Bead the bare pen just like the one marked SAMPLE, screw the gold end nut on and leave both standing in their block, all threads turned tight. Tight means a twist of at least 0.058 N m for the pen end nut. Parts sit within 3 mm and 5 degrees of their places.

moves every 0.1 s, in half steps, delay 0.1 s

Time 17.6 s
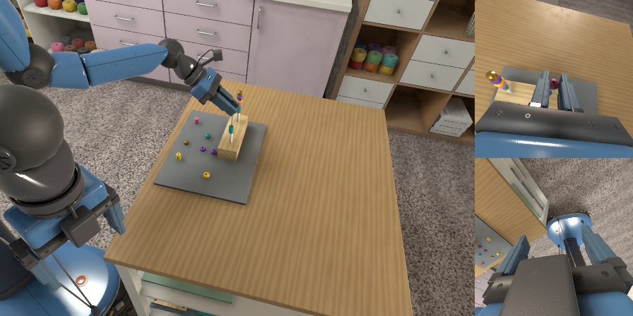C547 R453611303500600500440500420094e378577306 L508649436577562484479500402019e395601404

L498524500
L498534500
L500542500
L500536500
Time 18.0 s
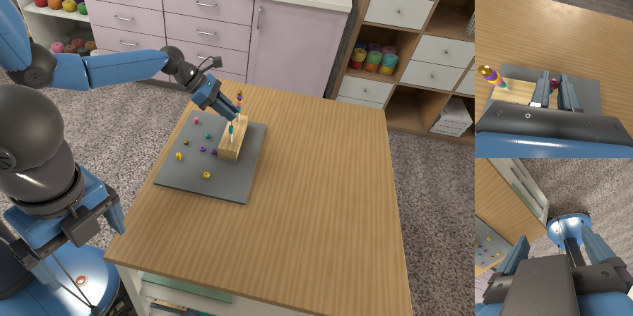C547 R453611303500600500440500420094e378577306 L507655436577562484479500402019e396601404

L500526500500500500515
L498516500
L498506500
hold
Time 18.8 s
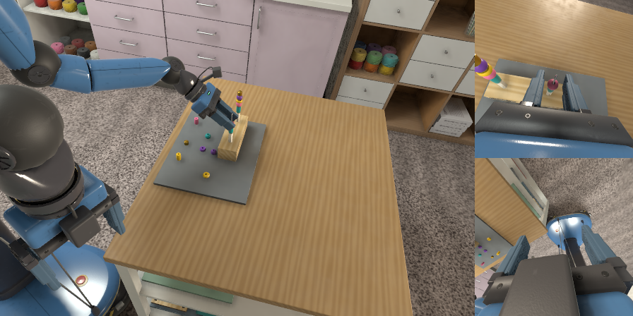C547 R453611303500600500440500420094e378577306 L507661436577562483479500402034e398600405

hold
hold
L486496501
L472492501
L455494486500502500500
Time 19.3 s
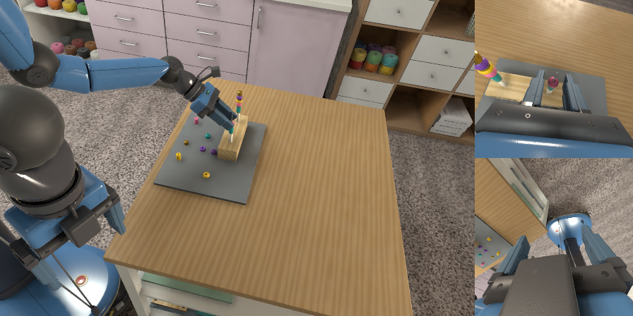C547 R453611303500600500440500420094e378577306 L505661436577562483479500402034e397600405

L445498467502504500500
L446508441502506502500
L456518420500506502500
L468530413500506502500
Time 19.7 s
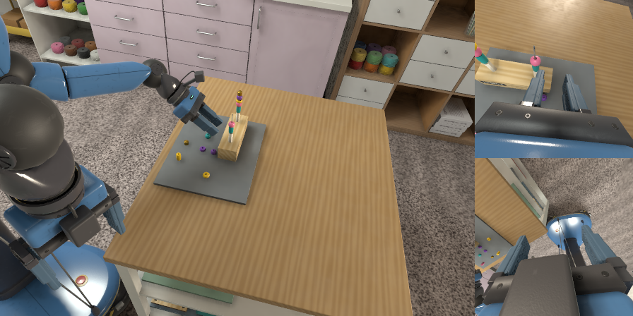C547 R453611303500600500440500420094e378577306 L494661426576563482476500403034e386602398

L474540418500506502500
L480556436500506502500
L486566455500506502500
L492554479
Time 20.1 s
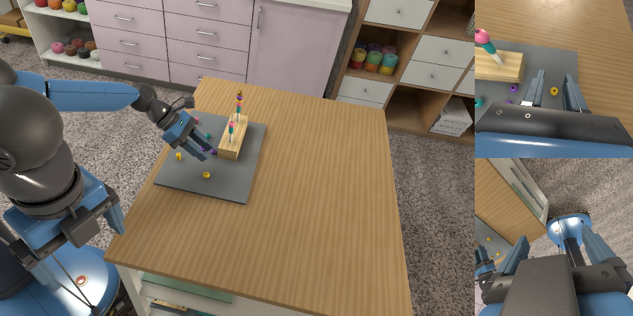C547 R453611303500600500440500420094e378577306 L489674409574564478471501404034e379603393

L497536494
L500518500
hold
hold
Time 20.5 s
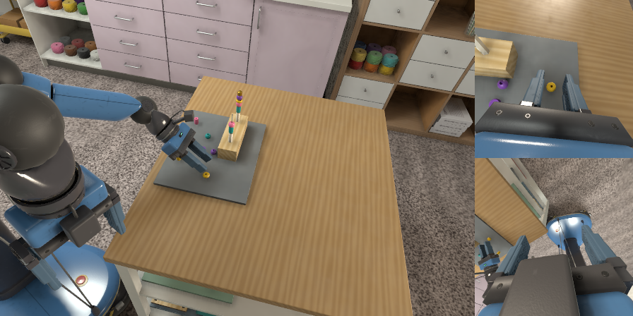C547 R453611304500600500440500420094e378577306 L489679409574564478471500404034e381603394

hold
hold
L502512498
L506524497
L508530497500502500500
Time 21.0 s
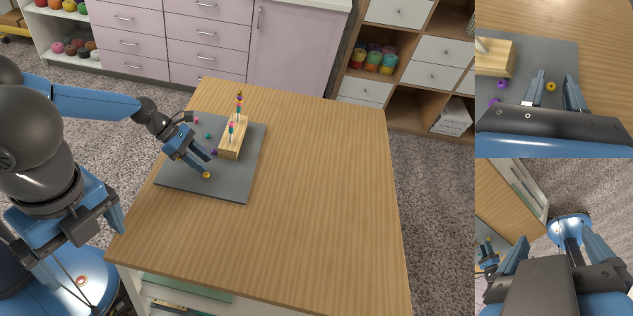C547 R453611303500600500440500420094e378577306 L489680408574564478471500404034e381603394

L506530497
L502526498
L502520500500500500482
L500514500
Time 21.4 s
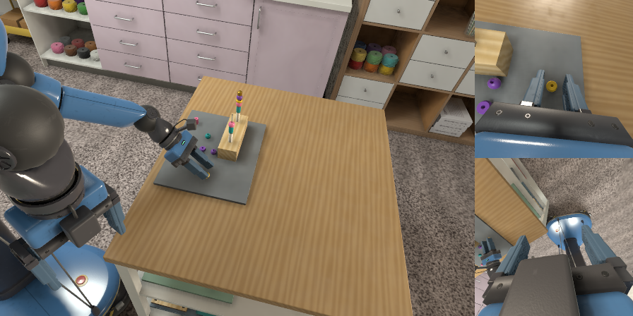C547 R453611303500600500440500420094e378577306 L490686408573564477470500405034e386602397

L500506500
hold
hold
hold
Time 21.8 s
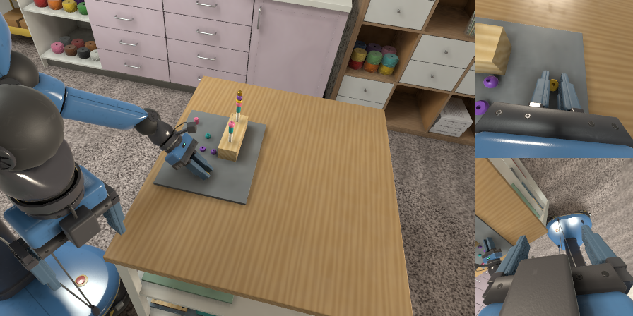C547 R453611303500600500440500420094e378577306 L490688408573564477470500405019e388602397

hold
L498484502
L501464506
L506440520500498500500
L509422535500496500500
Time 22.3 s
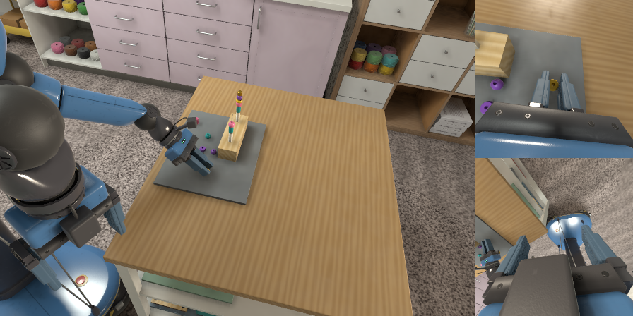C547 R453611303500600500440500420094e378577306 L490683409573564477470500404019e386603396

L513416551500496500500
L516416563500496500500
L518420569500494500500
L519424571500494500500
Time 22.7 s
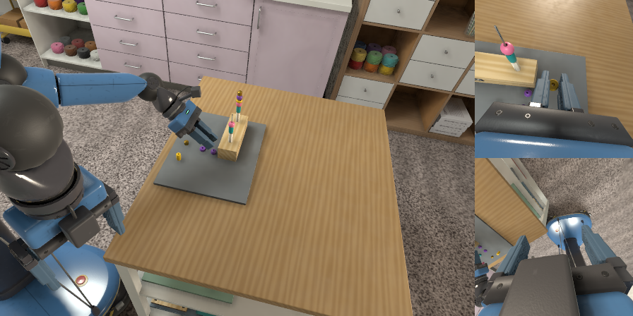C547 R453611303500600500440500420094e378577306 L493664421574564480474500403019e383603395

L519426571500494500500
L518428567500494500500
L513446549500496500500
L507466531
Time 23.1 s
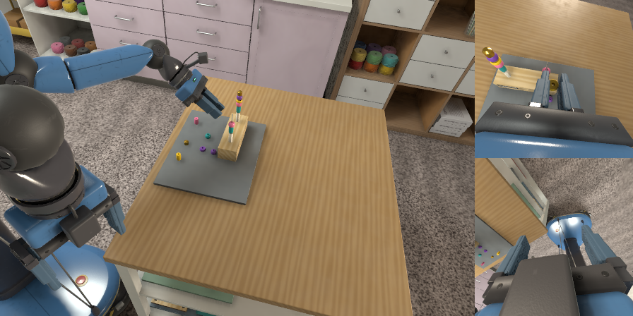C547 R453611303500600500440500420094e378577306 L497649436575564483478500402019e388602399

L503484514500498500500
L500494504
hold
L500500500
L502500500
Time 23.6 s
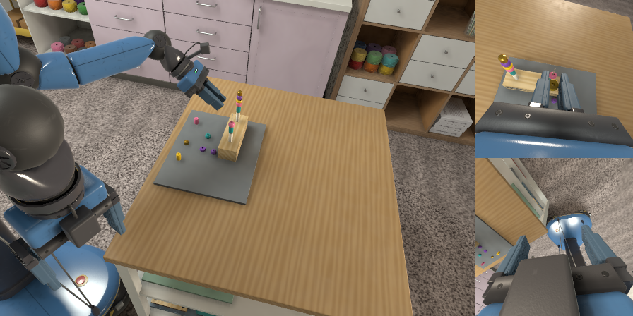C547 R453611303500600500440500420094e378577306 L498646438575565484479500402019e389602401

L512500497
L522500494
L529500491
L535500489
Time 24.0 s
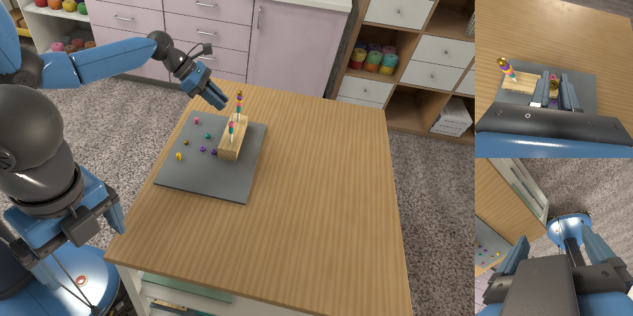C547 R453611303500600500440500420094e378577306 L500646438575564484479500402019e391602402

L531500491
L522502494
L512504497
L506508497
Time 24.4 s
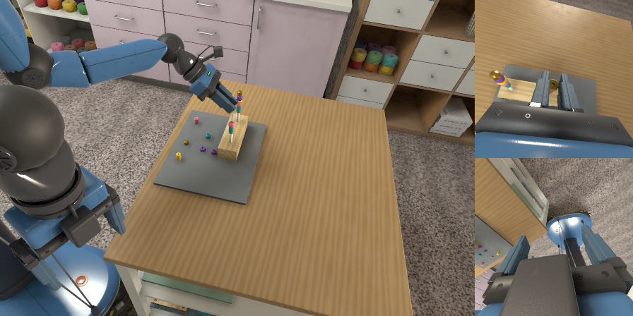C547 R453611303500600500440500420094e378577306 L507646436575565484479500402019e395601403

L502508500
L500510500
L498512500
L500514500
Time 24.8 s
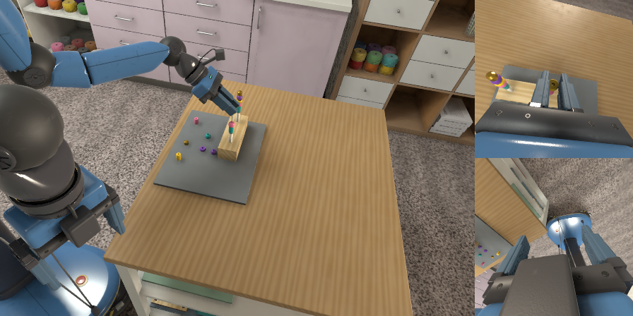C547 R453611303500600500440500420094e378577306 L508649436575565484479500402019e396601404

L500520500
L500526500
L498528500
L498526500500500500515
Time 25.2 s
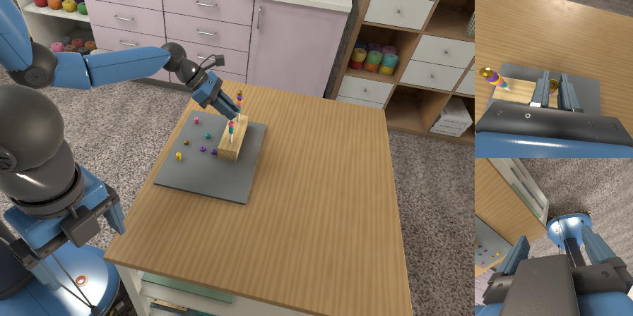C547 R453611303500600500440500420094e378577306 L508653436575564484479500402019e397601404

L498518500
L500508500
hold
hold
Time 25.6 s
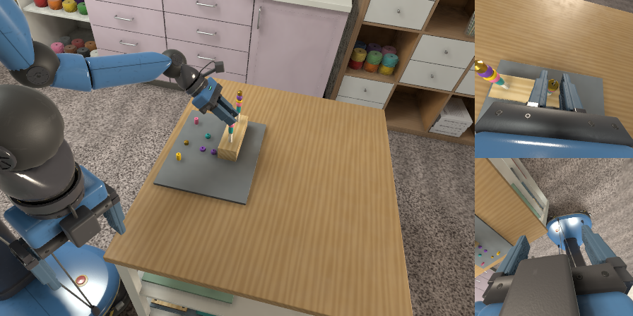C547 R453611303500600500440500420094e378577306 L508657436575564484479500402031e397600405

hold
hold
hold
L488496503
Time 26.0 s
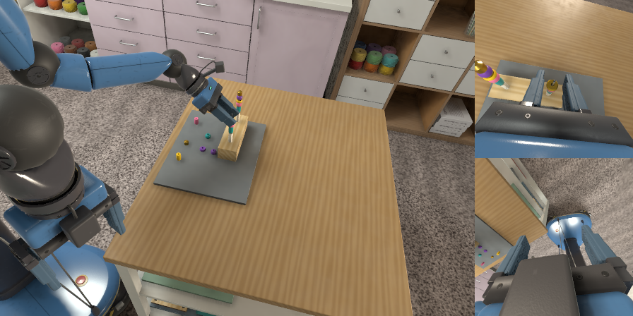C547 R453611303500600500440500420094e378577306 L508657436575564484479500402034e397600405

L474494504500500500495
L456502504500500498500
L446516503500500496500
L451542493499500494500
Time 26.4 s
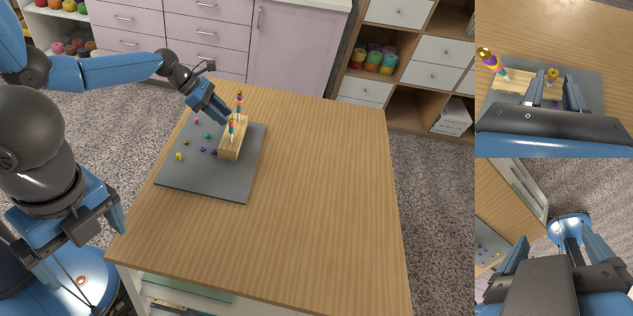C547 R453611303500600500440500420094e378577306 L501658437575564484479500402034e393601403

L462566485499500494500
L472578483497500494500
L483574486497500494500
L491554493500500496500
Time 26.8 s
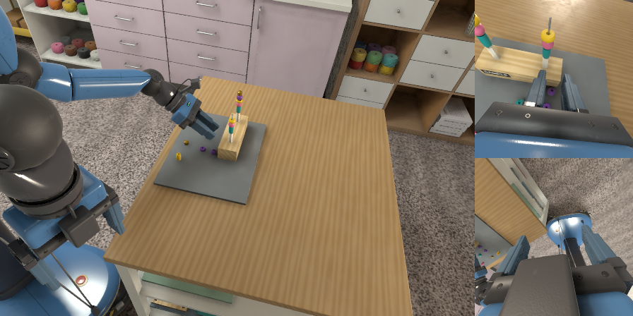C547 R453611303500600500440500420094e378577306 L493672433578560483479500402029e389602401

L494534499
L496516500
hold
hold
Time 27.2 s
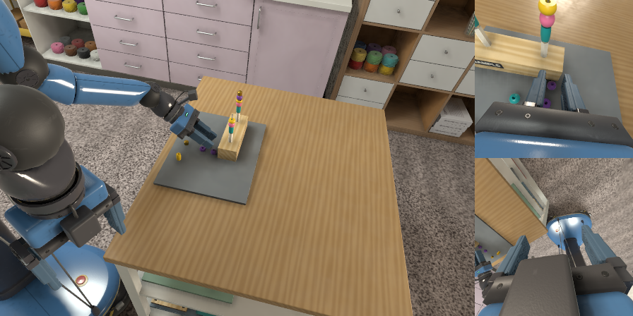C547 R453611303500600500440500420094e378577306 L492679433579559483479500402029e391602402

hold
hold
hold
L506512497
L510524495
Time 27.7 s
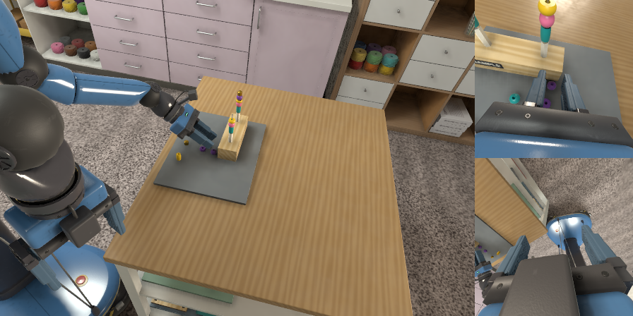C547 R453611303500600500440500420094e378577306 L492679433579559483479500402029e391602402

L510530495
L508530499
L504526500
L502520500500500500485
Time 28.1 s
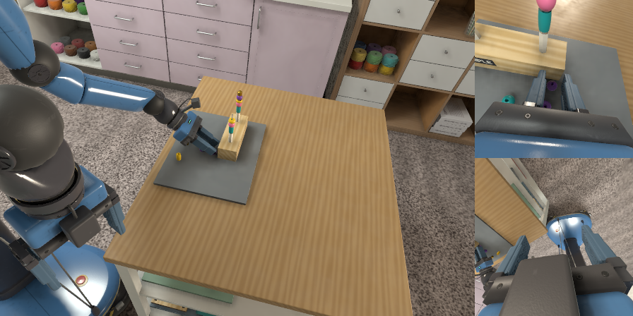C547 R453611303500600500440500420094e378577306 L494685432579559483479500402029e397600406

L500514498
L498508498
hold
hold
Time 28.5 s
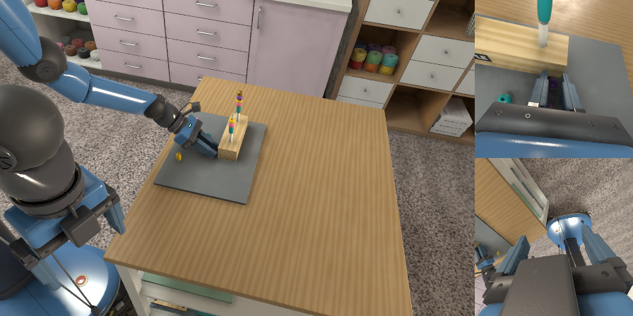C547 R453611303500600500440500420094e378577306 L494688432579559483479500402018e400599408

hold
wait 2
L500482500
L500462502
L503434506
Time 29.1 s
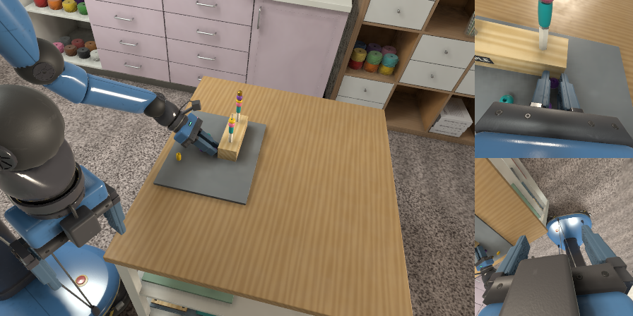C547 R453611304500600500440500420094e378577306 L494686432579559483479500402018e398600407

L505408510
L505396514
L508396517
L510396521
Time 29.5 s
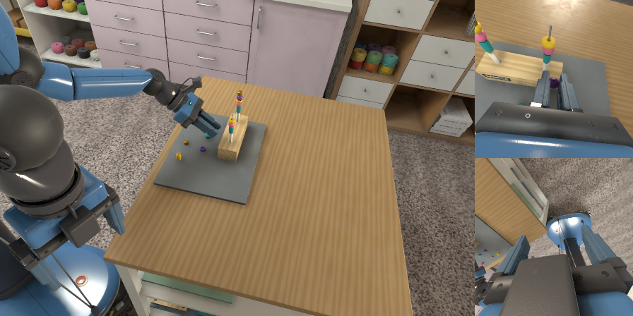C547 R453611303500600500440500420094e378577306 L495666435579559483479500402018e390602401

L510402521
L507426515
L505454510
L504478504
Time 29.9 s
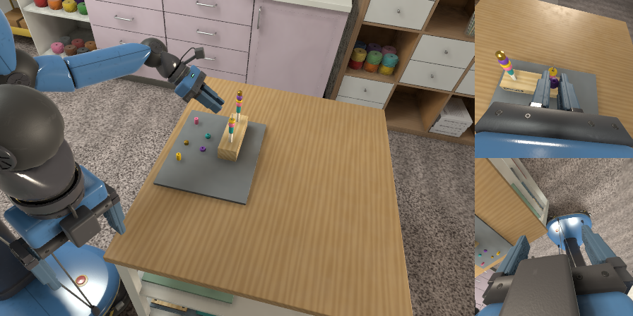C547 R453611303500600500440500420094e378577306 L497648438579559483479500402018e388602400

hold
hold
hold
L510500497
L522498494
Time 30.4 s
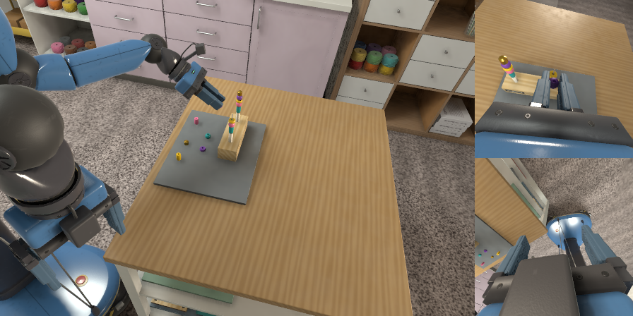C547 R453611303500600500440500420094e378577306 L498646438579559483479500402018e389602400

L531498491
L533500491
L527502491
L522502494
